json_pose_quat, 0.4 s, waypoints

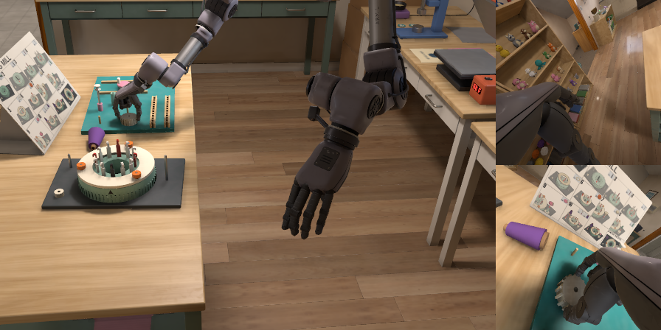R 228 -543 42, 0 0 -100, 42 -91 0, 34, tips 14 11 124, 23 76 125, 5 44 63, -12 42 57, -28 40 52. L 592 425 327, 0 0 -100, -100 0 0, 96, tips 15 12 123, 26 -105 124, 5 -106 125, -16 -106 122, -40 -102 103. Base. Camera 1295 816 947, -66 -51 -55, -62 78 3
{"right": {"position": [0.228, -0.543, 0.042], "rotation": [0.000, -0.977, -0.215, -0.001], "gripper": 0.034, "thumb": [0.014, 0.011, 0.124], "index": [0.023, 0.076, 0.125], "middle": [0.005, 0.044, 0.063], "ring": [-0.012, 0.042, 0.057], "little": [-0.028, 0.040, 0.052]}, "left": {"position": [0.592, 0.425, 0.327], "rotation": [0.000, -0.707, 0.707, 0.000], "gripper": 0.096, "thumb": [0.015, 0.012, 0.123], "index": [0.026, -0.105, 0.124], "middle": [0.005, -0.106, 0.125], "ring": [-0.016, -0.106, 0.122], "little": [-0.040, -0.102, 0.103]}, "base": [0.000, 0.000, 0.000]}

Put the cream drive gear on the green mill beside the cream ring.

{"right": {"position": [0.245, -0.506, 0.083], "rotation": [0.000, -0.944, -0.329, 0.000], "gripper": 0.019, "thumb": [0.017, 0.030, 0.122], "index": [0.022, 0.058, 0.122], "middle": [0.005, 0.045, 0.063], "ring": [-0.012, 0.042, 0.056], "little": [-0.027, 0.040, 0.051]}, "left": {"position": [0.592, 0.424, 0.327]}}
